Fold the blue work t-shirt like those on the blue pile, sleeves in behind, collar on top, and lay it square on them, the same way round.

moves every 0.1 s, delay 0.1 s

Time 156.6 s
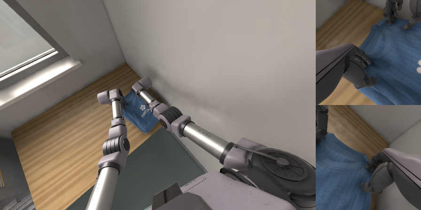C568 R465701355507599492433511574040t515519624i523574626m505574625r487575621l466575610e517624277 L436700321533588465529455415041t515481625i523425625m505424625r487425622l466425609e457627245

R500495499501500501500i500503500 L500494499501501499500t500502500i500499500r499493500
R500491500 L499487500503501499500
R501487499501500502500i500500501m500499500 L498482502506500500500m500496501r500498500
R500483500502500502500 L496480505509499501500m500506499r500504499
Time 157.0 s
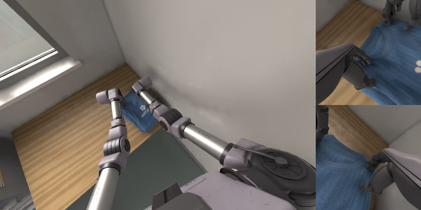C569 R465699355506600493433509574045t515518624i523577625m505578625r487577621l466576610e518626275 L435697321534588467528457414048t515483624i523424625m505415627r486419622l466423609e458629243

R500483501503500503500i500499500 L494481507511499501500m500509499
R498483504505500504500 L491482511513499502500r500504499
R497484508506500505500 L488484515515499503500m500504499r500502500
R495485512505501505500 L488486516515498503500
